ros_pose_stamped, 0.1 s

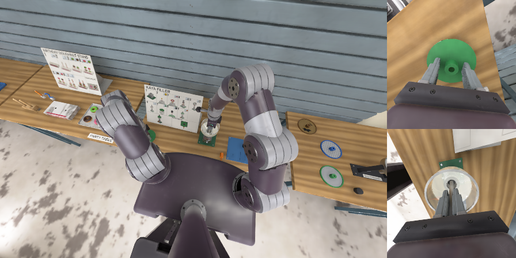R 389 -3 977, 0 1 -100, 100 0 0, 11. L 304 446 786, 0 0 -100, 63 78 0, 54. Base. Camera 4 17 1686, 43 10 -90, 23 -97 0
right_pose: {position: {x: 0.3888, y: -0.0027, z: 0.9772}, orientation: {x: -0.705, y: -0.709, z: -0.001, w: 0.003}}
right_gripper: {position: 0.0114}
left_pose: {position: {x: 0.3042, y: 0.4465, z: 0.7856}, orientation: {x: 0.333, y: 0.943, z: -0.002, w: 0.002}}
left_gripper: {position: 0.0536}
base: {forward: 0.0000, left: 0.0000, turn_left: 0.000}

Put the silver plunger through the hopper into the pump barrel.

right_pose: {position: {x: 0.3891, y: -0.0029, z: 0.9774}, orientation: {x: -0.705, y: -0.709, z: -0.001, w: 0.003}}
right_gripper: {position: 0.0514}
left_pose: {position: {x: 0.3040, y: 0.4471, z: 0.7864}, orientation: {x: 0.333, y: 0.943, z: -0.001, w: 0.002}}
left_gripper: {position: 0.0196}
base: {forward: 0.0000, left: -0.0001, turn_left: 0.000}
